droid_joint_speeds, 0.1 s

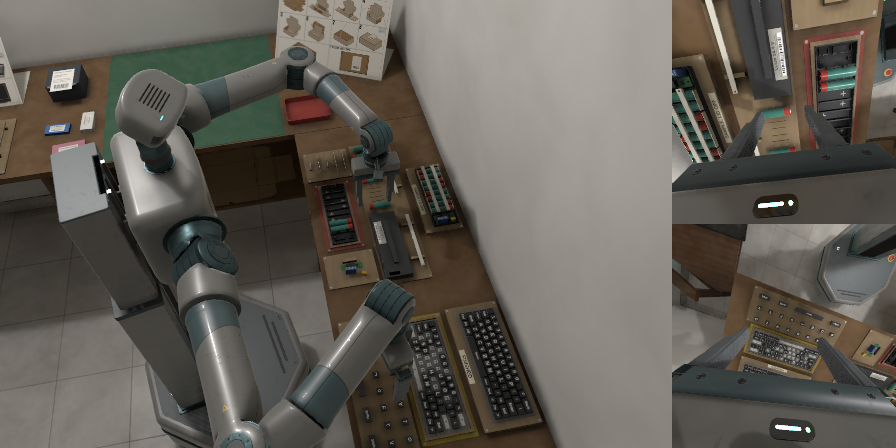R joints 44 100 -27 124 -74 100 -151, 356 -531 1050, 0 0 -100, 0 100 0, 128. L joints 84 19 -92 97 -96 87 -24, 587 27 858, -1 0 -100, -98 20 1, 76. Torso joints 666. Base. Camera 120 -959 2191, 20 57 -80, 93 -37 -4

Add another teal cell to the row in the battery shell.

[0.00, 0.00, 0.00, 0.00, 0.00, 0.00, 0.00, 0.00, -0.04, 0.00, -0.02, -0.07, -0.04, -0.04, -0.07, 0.41, 0.000, 0.000, 0.000, 0.00]
